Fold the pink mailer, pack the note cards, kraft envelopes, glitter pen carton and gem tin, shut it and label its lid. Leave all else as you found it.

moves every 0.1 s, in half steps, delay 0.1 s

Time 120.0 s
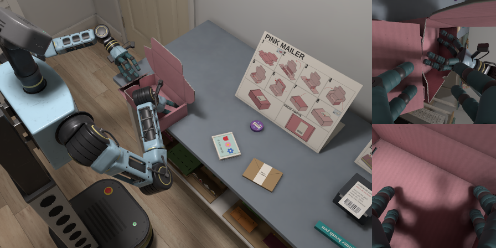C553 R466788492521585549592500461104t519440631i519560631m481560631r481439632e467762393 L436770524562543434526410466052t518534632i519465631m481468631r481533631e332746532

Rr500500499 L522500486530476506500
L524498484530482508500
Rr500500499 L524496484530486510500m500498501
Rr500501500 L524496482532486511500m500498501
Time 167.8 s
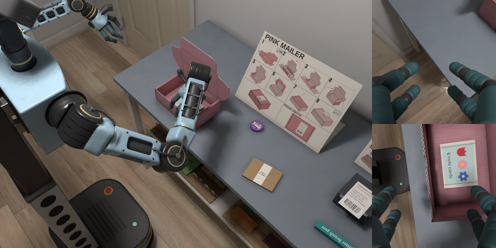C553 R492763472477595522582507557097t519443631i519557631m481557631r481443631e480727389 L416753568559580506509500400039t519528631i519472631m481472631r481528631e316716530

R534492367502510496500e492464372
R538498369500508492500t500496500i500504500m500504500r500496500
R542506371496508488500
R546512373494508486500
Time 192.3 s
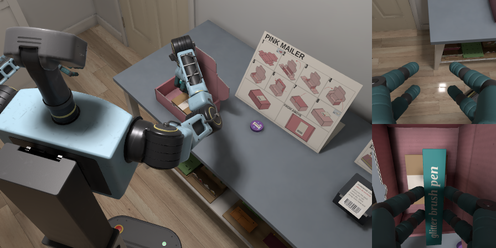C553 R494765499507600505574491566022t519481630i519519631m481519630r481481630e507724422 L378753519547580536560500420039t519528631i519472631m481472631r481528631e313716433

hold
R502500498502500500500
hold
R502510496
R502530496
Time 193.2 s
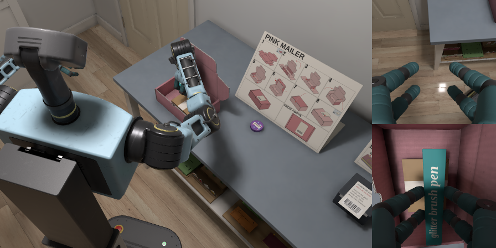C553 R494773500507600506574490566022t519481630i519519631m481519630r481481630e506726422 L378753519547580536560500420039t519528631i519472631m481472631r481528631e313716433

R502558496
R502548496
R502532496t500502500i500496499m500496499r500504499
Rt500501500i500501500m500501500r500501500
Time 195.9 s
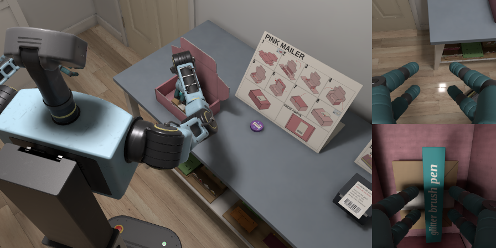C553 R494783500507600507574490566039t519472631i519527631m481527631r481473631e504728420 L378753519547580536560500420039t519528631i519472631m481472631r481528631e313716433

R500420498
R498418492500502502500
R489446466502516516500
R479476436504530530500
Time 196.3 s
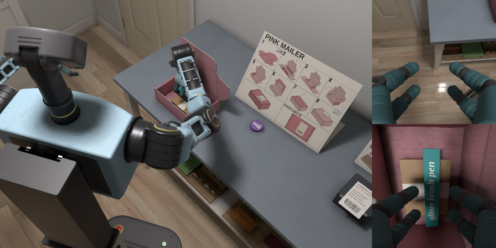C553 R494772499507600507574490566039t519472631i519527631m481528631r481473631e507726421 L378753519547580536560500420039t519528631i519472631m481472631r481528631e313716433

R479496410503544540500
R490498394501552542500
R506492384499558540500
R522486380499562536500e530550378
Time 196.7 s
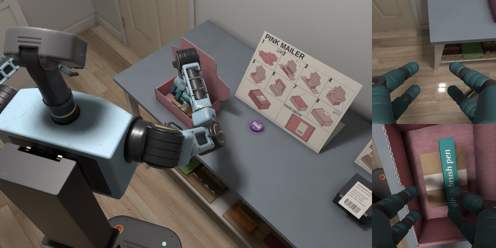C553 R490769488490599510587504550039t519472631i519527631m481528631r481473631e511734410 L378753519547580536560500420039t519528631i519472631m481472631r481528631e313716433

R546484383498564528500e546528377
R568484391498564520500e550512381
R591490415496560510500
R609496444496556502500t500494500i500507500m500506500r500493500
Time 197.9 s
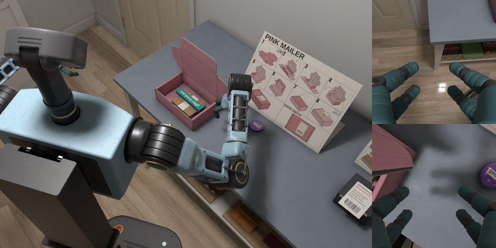C553 R538772467494598519596511474064t519460631i519540631m481540631r481460631e527734384 L378753519547580536560500420039t519528631i519472631m481472631r481528631e313716433

R616534508492508486500
R600532504492506488500
R578526499492504490500
R556520497492502492500
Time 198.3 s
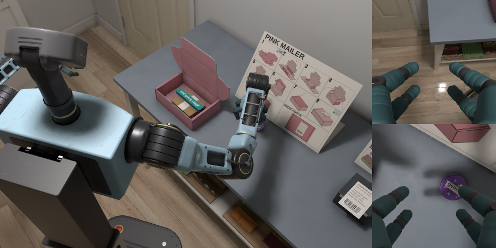C553 R555777469500599515595505470064t519460631i519540631m481540631r481460631e529731389 L378753519547580536560500420039t519528631i519472631m481472631r481528631e313716433

R534512497
hold
hold
hold
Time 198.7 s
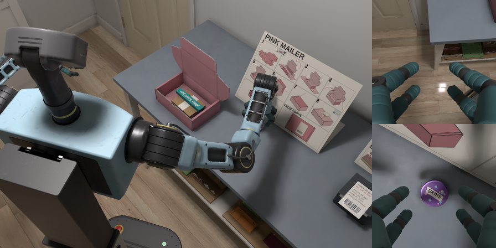C553 R562780468503599511595500469064t519460631i519540631m481540631r481460631e530729392 L378753519547580536560500420039t519528631i519472631m481472631r481528631e313716433

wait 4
R498500500
hold
hold
hold
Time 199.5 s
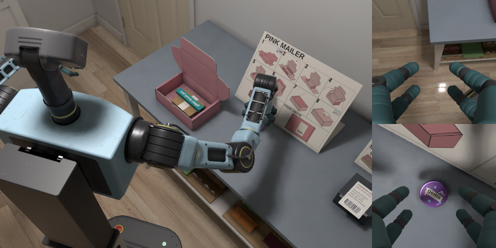C553 R562780468504599511595500469064t519460631i519540631m481540631r481460631e530729392 L378753519547580536560500420039t519528631i519472631m481472631r481528631e313716433

R500514500
R500528500
R500540500
R500544500
R500542500
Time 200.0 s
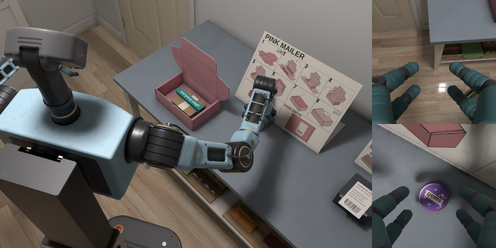C553 R562784469504599511595500469064t519460631i519540631m481540631r481460631e529730393 L378753519547580536560500420039t519528631i519472631m481472631r481528631e313716433

R500536498
R500522498
R500512498
hold
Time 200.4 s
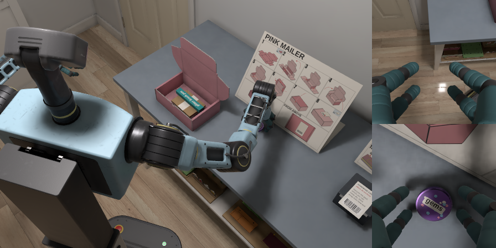C553 R562790469503599511595500469064t519460631i519540631m481540631r481460631e528731393 L378753519547580536560500420039t519528631i519472631m481472631r481528631e313716433

Rt500506500i500494500m500494500r500506500
Rt500512500i500488500m500488500r500512500
Rt500512500i500488500m500488500r500512500
Rt500511500i500488500m500488500r500512500
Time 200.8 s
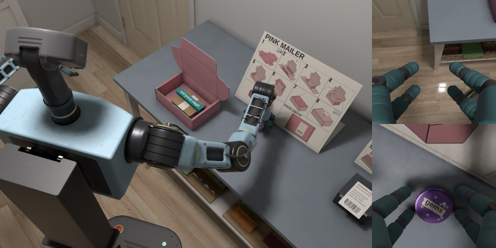C553 R562790469504599511595500469050t519467631i519533631m481534631r481467631e527731394 L378753519547580536560500420039t519528631i519472631m481472631r481528631e313716433

Rt500502500i500496500m500496500r500504500
Rt500504499i500493499m500492499r500508499
Rt500507498i500488497m500487497r500513497
Rt500508498i500486496m500485496r500515496
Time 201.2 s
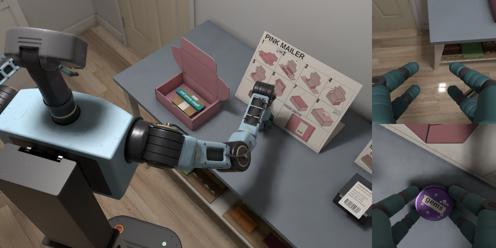C553 R562790469504599511595500469038t519473631i519527631m481528631r481472631e527731394 L378753519547580536560500420039t519528631i519472631m481472631r481528631e313716433

hold
hold
R500488498t500502499i500494498m500492498r500509497
R500472498
R500450498
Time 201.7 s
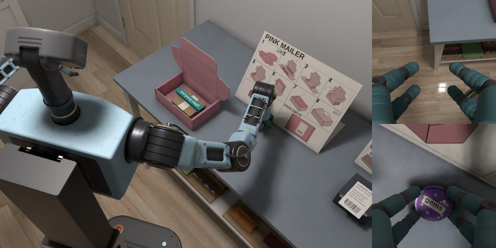C553 R562790469504599511595500469033t519475630i519524630m481527631r481473631e527731394 L378753519547580536560500420039t519528631i519472631m481472631r481528631e313716433

R494432498i500495499r500510498
R464422493e514494480
R430418489t499504500i500493499m500490498r500512498
R404420484t499505499i500491498m500488497r500514497
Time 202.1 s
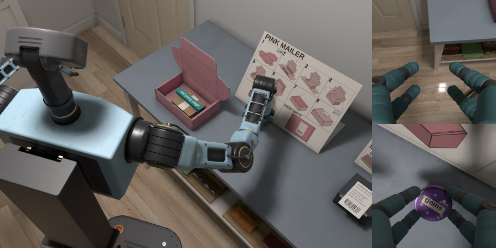C553 R561781469504599512595500469034t519475630i519525630m481527631r481472630e529730392 L379753519547580536560500420039t519528631i519472631m481472631r481528631e313716433

R392420484t499506499i500489497m500487496r500515496
R390420484
R388420484e498502498
R388420484r500515496e512486500
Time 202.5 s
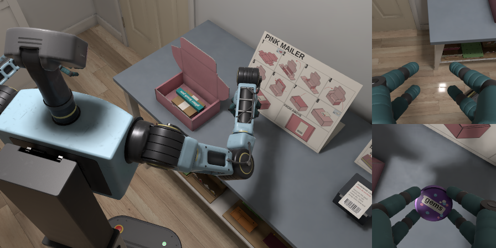C553 R545768467505599512595499469032t519475630i519524630m481526630r481473631e529732387 L378753519547580536560500420039t519528631i519472631m481472631r481528631e313716433

R386422486e526468506
R384428490e530460518
R380438496e525456532
R374454506t500509498i500487496m500485496r500515496e517460546
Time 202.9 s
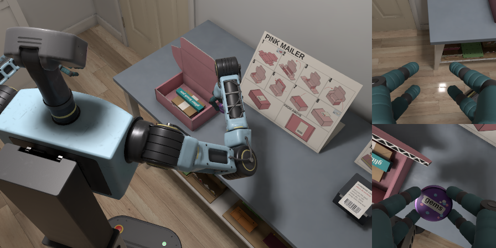C553 R527755465505599512595499469028t518477630i519521629m481524630r481476630e532728388 L378753519547580536560500420039t519528631i519472631m481472631r481528631e313716433

R370472516t500497502i500507503m500506503r500493503e507462560
R374494528e495466570
R408502525e493476554
hold
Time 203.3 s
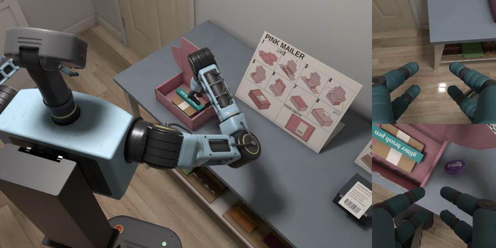C553 R506749468505599512595499469023t518479630i519519630m481519629r481482630e534722396 L378753519547580536560500420039t519528631i519472631m481472631r481528631e313716433

R480502504
hold
hold
hold
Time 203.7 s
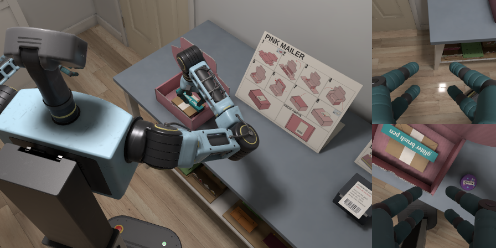C553 R500750470504599511595500469030t518477631i519523631m481523631r481477631e533720400 L378753519547580536560500420039t519528631i519472631m481472631r481528631e313716433

hold
Rt500491500i500508500m500509500r500492500
Rt500482500i500517500m500518500r500483500
Ri500516500r500484500
hold
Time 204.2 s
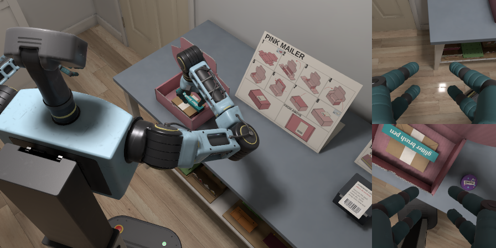C553 R500750470504599511595500469044t518469631i519529631m481530631r481471631e533720400 L378753519547580536560500420039t519528631i519472631m481472631r481528631e313716433

hold
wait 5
R502498496
hold
hold
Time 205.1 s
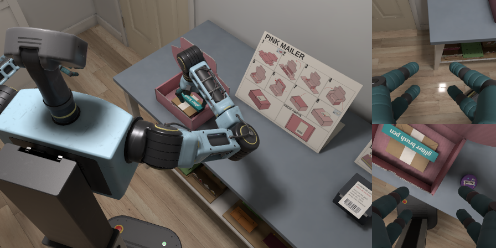C553 R500750470504599511595500469064t518459631i519540631m481541631r481460631e533720400 L378753519547580536560500420039t519528631i519472631m481472631r481528631e313716433

hold
hold
B501503495
B504509484
B508517470
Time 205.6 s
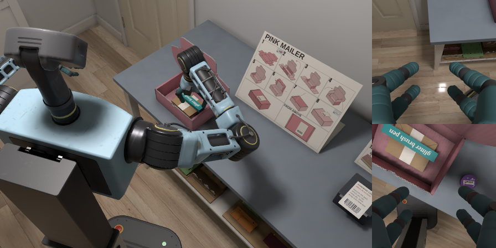C553 R500750469504599511595500468064t518459631i519540631m481541631r481460631e533720400 L379753519547580536560500420039t519528631i519472631m481472631r481528631e313716434

B511524457
B514530445
B517534437
B519537431
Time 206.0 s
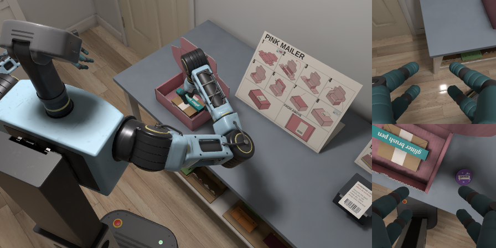C553 R504750466505599511590500457064t518459631i519540631m481541631r481460631e527720393 L390753531551580530550500413039t519528631i519472631m481472631r481528631e314716455

B519539428
B519539429
B518536433
B516533439
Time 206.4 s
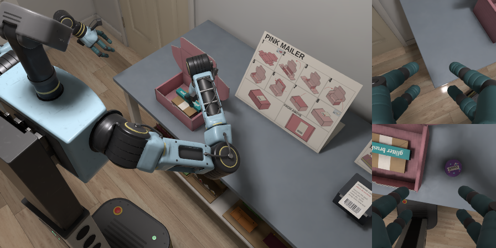C553 R509750460507599509579500438064t518459631i519540631m481541631r481460631e516720383 L411753547557580518530500404039t519528631i519472631m481472631r481528631e321716489

B514528448
B511522459
B507515472
B503507486
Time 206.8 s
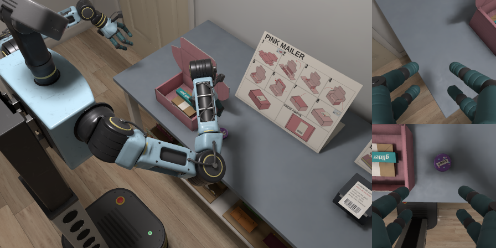C553 R512750454509599508567500426064t518459631i519540631m481541631r481460631e505720376 L431753557559581507513500401039t519528631i519472631m481472631r481528631e332716516

hold
hold
hold
hold
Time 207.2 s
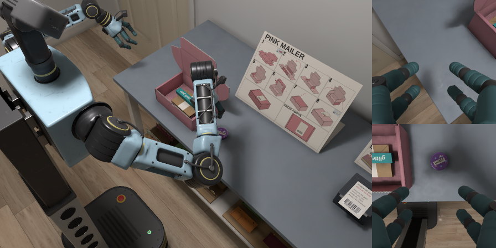C553 R512750452509599508566500425064t518459631i519540631m481541631r481460631e505720376 L432753557559580507511500401039t519528631i519472631m481472631r481528631e333716517

hold
hold
hold
hold
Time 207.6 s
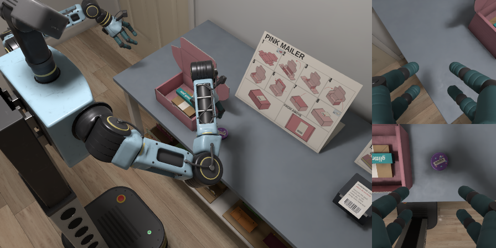C553 R512750453509599508566500425064t518459631i519540631m481541631r481460631e505720376 L433753558559580507511500401039t519528631i519472631m481472631r481528631e333716517

R516534506500508502500
R532568517498516504500
R542594523496522504500
R548602525496524504500
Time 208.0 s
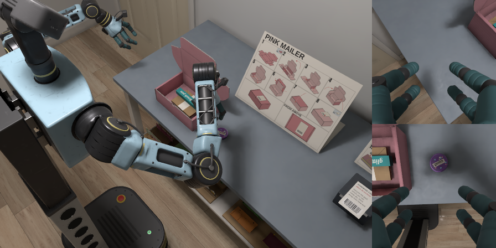C553 R514754454508599507563500422064t518459631i519540631m481541631r481460631e504721377 L432753557559580507511500401039t519528631i519472631m481472631r481528631e333716517

R548606525498524504500
R548604523498524504500
R540588519498522504500
R532568515498518502500
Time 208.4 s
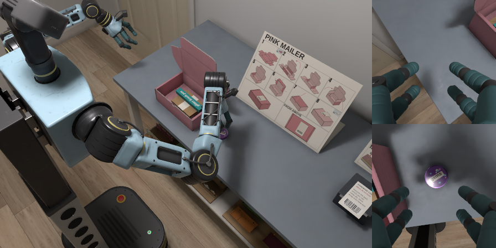C553 R523773459505600503551500414064t518459631i519540631m481541631r481460631e501726384 L433753557559580507511500401039t519528631i519472631m481472631r481528631e333716517

R518542508
hold
hold
hold
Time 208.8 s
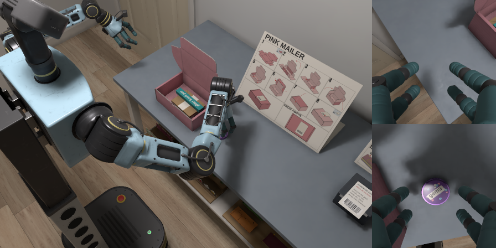C553 R526780460504600502545500411064t518459631i519540631m481541631r481460631e500727386 L433753558559580507511500401039t519528631i519472631m481472631r481528631e333716517

R500500498
hold
R502508496
R504520494
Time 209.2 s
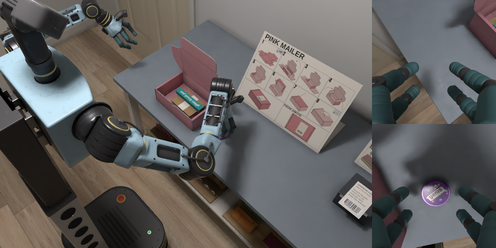C553 R526780461505600502545500411064t518459631i519540631m481541631r481460631e500727386 L432753557559580507511500401039t519528631i519472631m481472631r481528631e333716517

R504534492
R504542494
R502544496
R500540496e496504502
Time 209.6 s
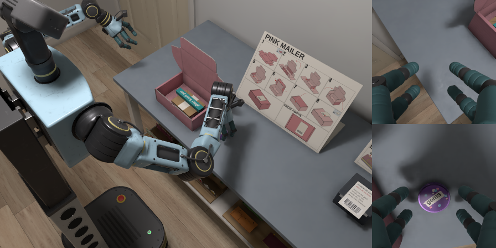C553 R527786460504600502545500411064t518459631i519540631m481541631r481460631e499728386 L432753557559580507511500401039t519528631i519472631m481472631r481528631e333716517

R500530496
hold
hold
hold
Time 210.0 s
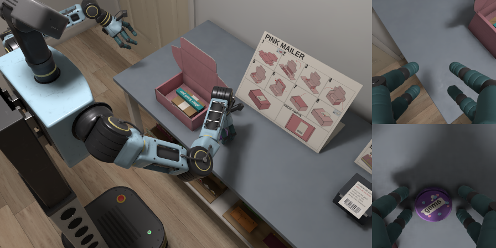C553 R527791460505600502545500411064t518459631i519540631m481541631r481460631e498729387 L433753557559580507511500401039t519528631i519472631m481472631r481528631e333716517

R498500498t500512500i500488500m500488500r500512500
hold
Rt500512500i500488500m500488500r500512500
Rt500501500i500498500m500498500r500502500
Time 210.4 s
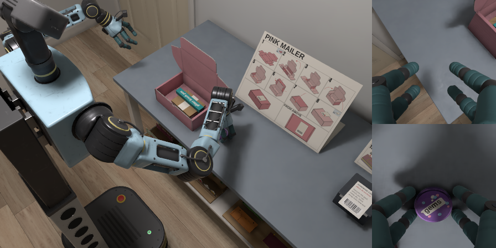C553 R527791460505600502545500411045t518469631i519531631m481532631r481469631e498729386 L432753557559580507511500401039t519528631i519472631m481472631r481528631e333716517

Rt500504499i500493499m500493499r500507499
Rt500507498i500488497m500488497r500512497
Rt500512497i500483495m500482496r500518495
Rt500508498i500488496m500487497r500514496
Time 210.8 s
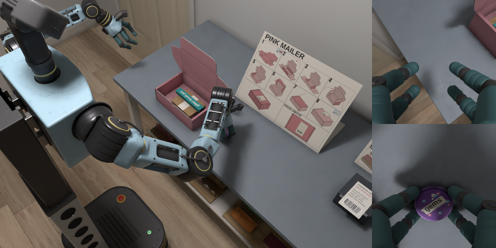C553 R527791460505600502545500411036t518474630i519526631m481527630r481473631e498729386 L433753557559580507511500401039t519528631i519472631m481472631r481528631e333716517

Ri500488497m500487497r500514497
Rt500507499
Rm500486497r500515496
Ri500488497
Rt500508498i500487497
Rm500485496r500516496
R500496498i500486496
R500488498
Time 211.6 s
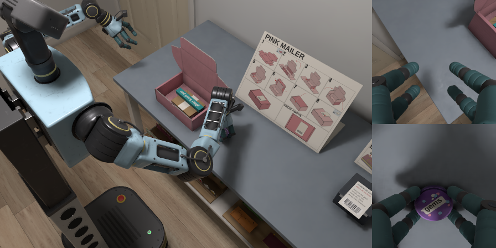C553 R527791460505600502545500411034t519475630i519525631m481527631r481473631e498729386 L432753557559580507511500401039t519528631i519472631m481472631r481528631e333716517

R500474498
R500452498
R494432498
R466418507
